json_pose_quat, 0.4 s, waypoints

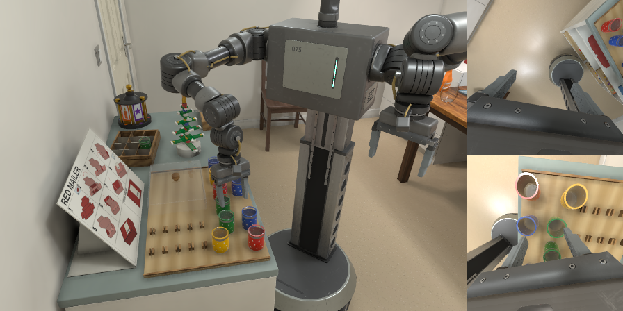R 515 -55 131, 7 16 -99, 90 -43 0, 72. L 408 352 358, 0 0 -100, -19 -98 0, 110. Base. Camera 1195 443 801, -69 -50 -52, -58 81 -1
{"right": {"position": [0.515, -0.055, 0.131], "rotation": [0.047, -0.843, -0.531, -0.072], "gripper": 0.072}, "left": {"position": [0.408, 0.352, 0.358], "rotation": [0.001, 0.995, -0.096, -0.001], "gripper": 0.110}, "base": [0.000, 0.000, 0.000]}

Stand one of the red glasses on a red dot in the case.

{"right": {"position": [0.544, 0.047, 0.116], "rotation": [0.047, -0.887, -0.449, -0.092]}, "left": {"position": [0.408, 0.351, 0.359]}}
